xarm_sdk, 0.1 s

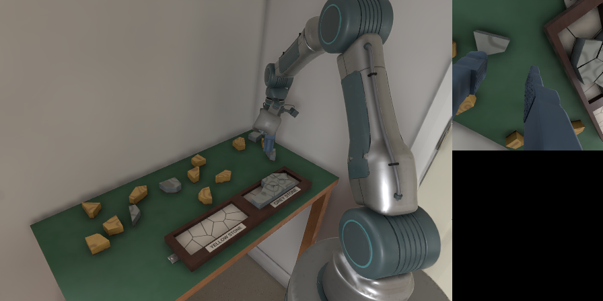R 421 -361 74, -7 17 -98, -40 90 18, 53. Base. Camera 98 477 643, 42 -72 -55, -84 -53 5
arm.set_servo_cartesian([420.8, -361.5, 74.5, 169.4, 0.2, -156.1])
arm.set_gripper_position(496)
base.move(0.0, 0.0, 0.0)

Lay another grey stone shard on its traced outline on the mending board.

arm.set_servo_cartesian([470.8, -405.2, 70.0, 174.1, 0.1, -163.0])
base.move(0.0, 0.1, 0.0)
